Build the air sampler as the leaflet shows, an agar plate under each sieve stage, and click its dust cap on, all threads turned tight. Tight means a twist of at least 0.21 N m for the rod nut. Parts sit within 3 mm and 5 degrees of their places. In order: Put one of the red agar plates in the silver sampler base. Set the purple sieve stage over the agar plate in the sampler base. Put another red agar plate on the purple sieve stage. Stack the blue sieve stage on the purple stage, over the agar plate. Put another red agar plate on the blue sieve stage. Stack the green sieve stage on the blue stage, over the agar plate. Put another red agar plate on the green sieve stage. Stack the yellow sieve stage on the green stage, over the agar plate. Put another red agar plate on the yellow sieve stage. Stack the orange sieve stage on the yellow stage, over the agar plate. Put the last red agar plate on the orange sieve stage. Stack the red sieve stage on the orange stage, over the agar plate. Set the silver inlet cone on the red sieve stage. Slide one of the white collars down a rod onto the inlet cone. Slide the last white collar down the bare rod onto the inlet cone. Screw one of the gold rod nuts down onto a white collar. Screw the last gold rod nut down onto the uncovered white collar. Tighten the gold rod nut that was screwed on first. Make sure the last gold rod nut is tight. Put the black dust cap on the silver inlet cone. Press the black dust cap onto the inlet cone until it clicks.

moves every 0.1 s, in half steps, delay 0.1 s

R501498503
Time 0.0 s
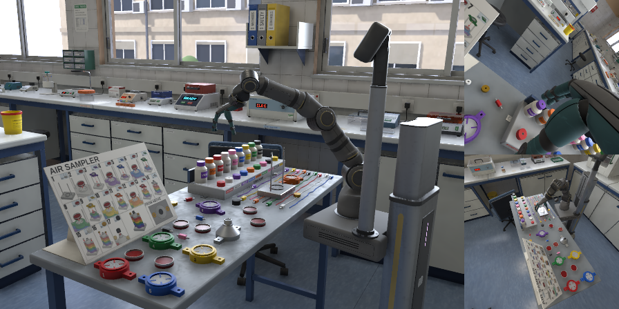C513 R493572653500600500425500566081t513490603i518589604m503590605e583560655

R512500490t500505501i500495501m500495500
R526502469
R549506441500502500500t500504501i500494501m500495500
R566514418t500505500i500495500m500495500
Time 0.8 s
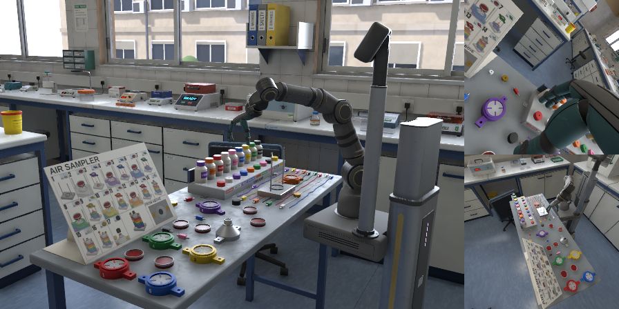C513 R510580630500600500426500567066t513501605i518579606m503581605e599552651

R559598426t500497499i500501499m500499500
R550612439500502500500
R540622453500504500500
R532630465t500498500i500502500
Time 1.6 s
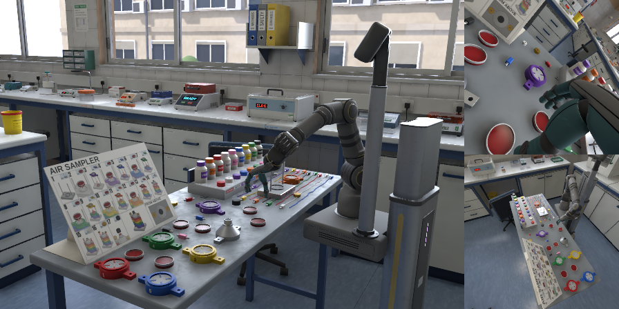C513 R523621614500600501428500570069t513499605i518580605m503580605e600551648

R504572499
hold
R501510503
hold
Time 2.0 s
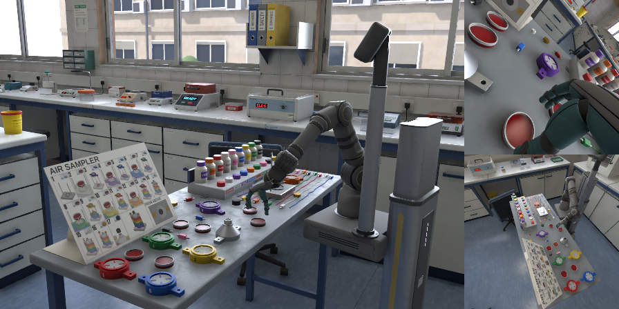C513 R524634613500600500429500570069t513499605i518580605m503580605e596553647

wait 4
R501496504
hold
hold
hold
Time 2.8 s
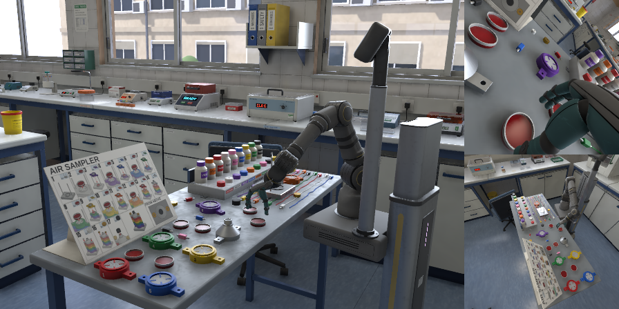C513 R524633613500600500428500570069t513499605i518580605m503580605e596553647

R503514503
R505530504
R503544503
R503548503
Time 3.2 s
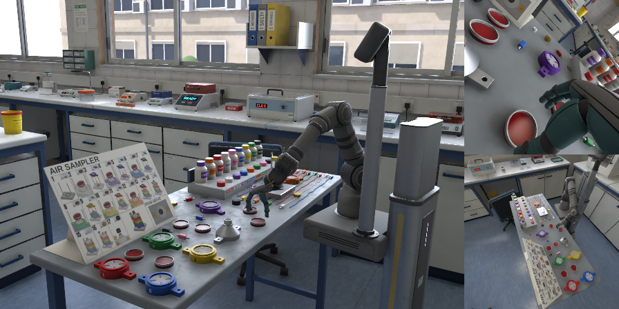C513 R524638614500600500429500570069t513499605i518580605m503580605e594554646

R501540503
R501528503
hold
hold
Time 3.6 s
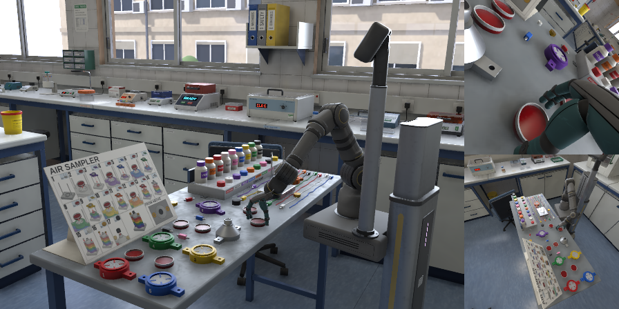C513 R524644613500600500428500570069t513499605i518580605m503580605e592555645

R499500502
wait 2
Rt500502500i500497500m500497500
Rt500504500i500495500m500495500
Rt500504500i500495500m500495500
Rt500504500i500495500m500495500
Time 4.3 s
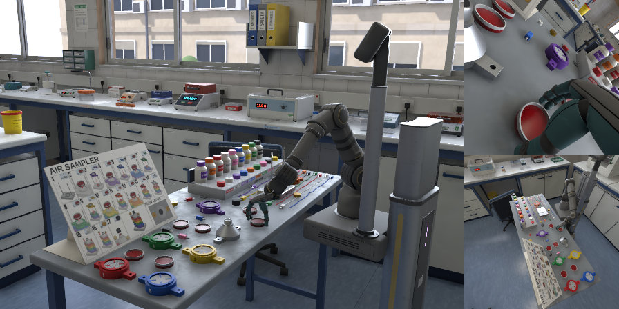C513 R524644613500600500428500570064t513501605i518578605m504577605e592556645

Rt500504500i500495500m500495500
Rt500504500i500495500m500495500
Rt500504500i500495500m500495500
Rt500504500i500495500m500495500
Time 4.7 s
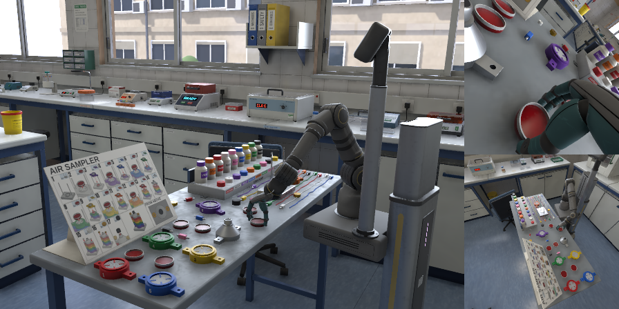C513 R524644613500600500428500570053t513505605i518571605m504571605e592556645

Rt500499500i500499500m500499500
Rt500504500i500498500
Rt500509500i500496500m500499500
Rt500513499i500494499m500497499
R501494503t500511499
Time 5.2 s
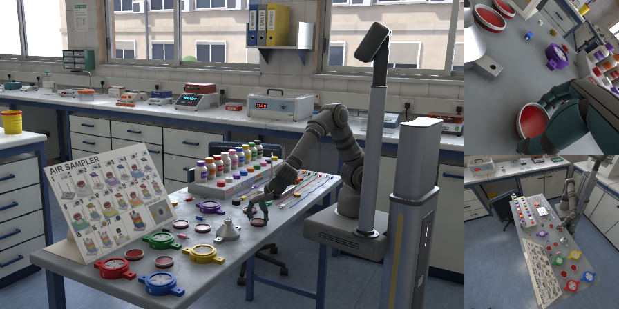C513 R524644613500600500428500570051t513506605i518569605m504570605e592556645

R502474505t501511499i500492499m500495499
R504446508
R512410519
R525384537
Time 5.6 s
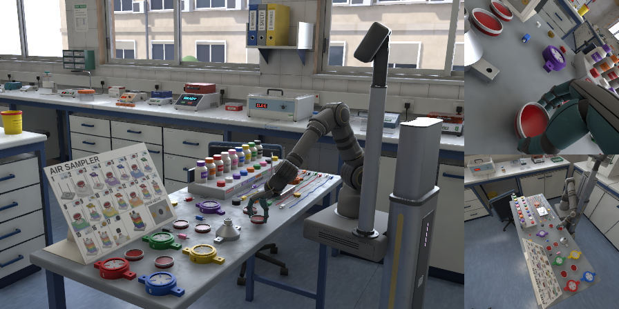C513 R524638614500600500428500570049t513507604i518569605m503569605e596553647

R542380560
R559390579
R572410596501498498500
R579428610
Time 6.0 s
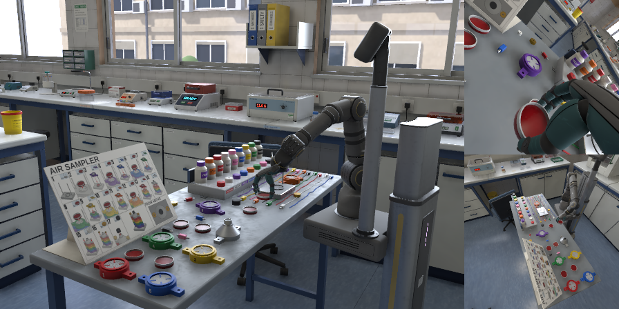C513 R531620623499600499428500570049t513507604i518569605m503569605e612548652

R583444617
R586454621
R588464621
R589472624e626554529
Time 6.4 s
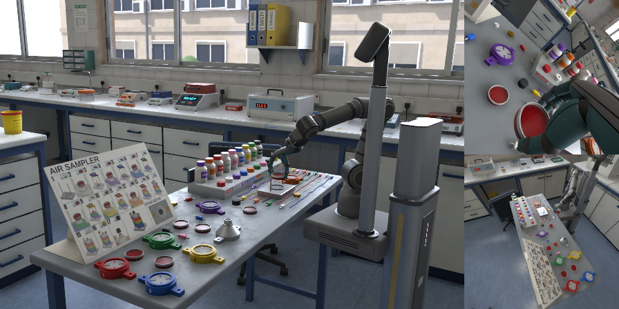C513 R546608643500600499428500569049t513507604i518569605m503569605e639550656

R590480626503498499500e616564531
R590486626e607574528
R590490626e597580520
R590494626501500498500e585584512
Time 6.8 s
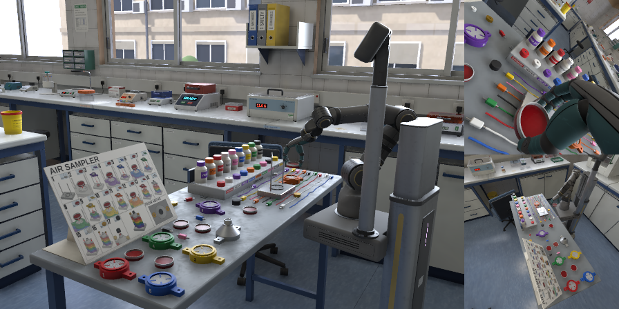C513 R564603667499600500427500568049t513507604i518569605m503569605e665565662

R590498626e573582505
R590500626e562580499
R590504626e550578508
R588508626503500499500
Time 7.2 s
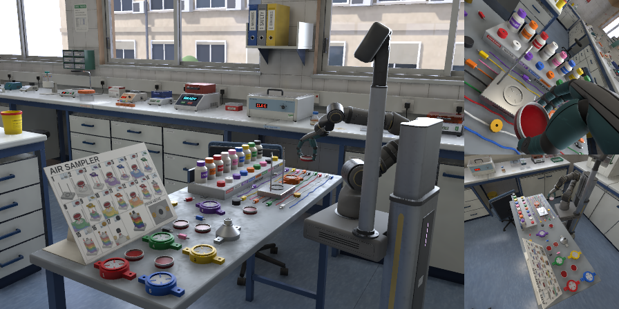C513 R579603687499600499427500568049t513507604i518569605m503569605e675576662

R588516626
R588524626
R589534624501500498500
R586548621e514540503
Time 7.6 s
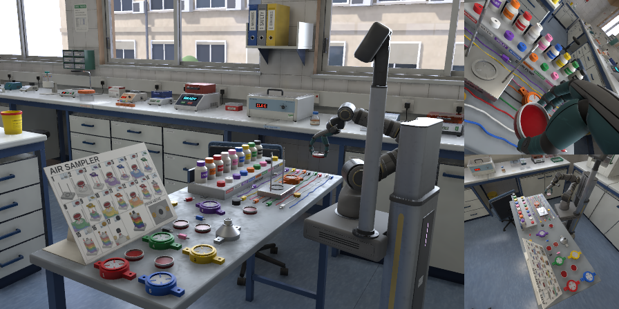C513 R597606711499600500426499568049t513507604i518569605m503569605e682590661

R578570609e513542505
R566590594503500497500e513546505
R545594563e510540497
R527584537e510542497
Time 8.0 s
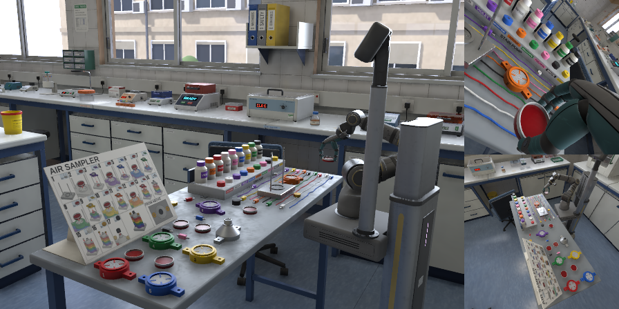C513 R609616728499600499426500567049t513507604i518569605m503569605e684597662

R511556517
R502526507501500498500
hold
hold
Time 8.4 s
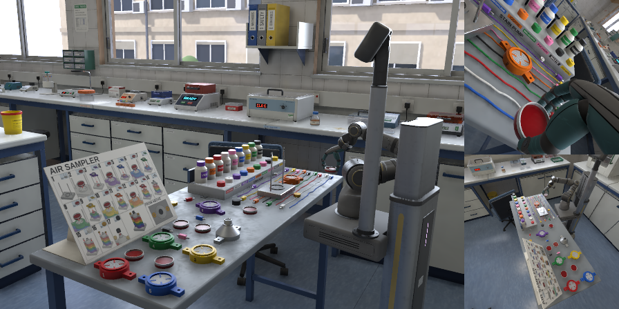C513 R613628733499600500426499567049t513507604i518569605m503569605e686602662

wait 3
R497500501
R497502501
hold
hold
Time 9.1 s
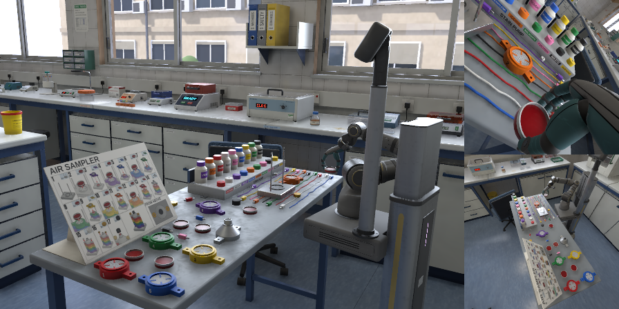C513 R613628733500600500426500567049t513507604i518569605m503569605e686602662

hold
hold
B500506502
B499517506
B497530511
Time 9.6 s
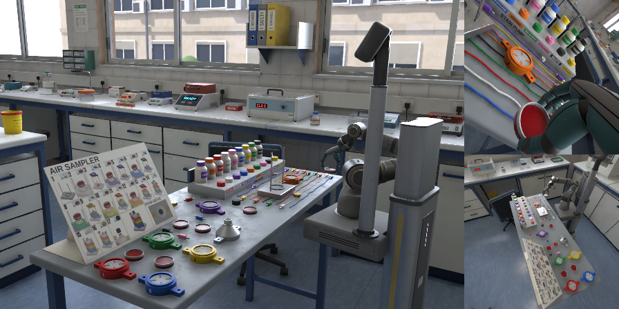C513 R612628732500600500425500567049t513507604i518569605m503569605e685602662

B496541515
B495550518
B495557521
B494563523
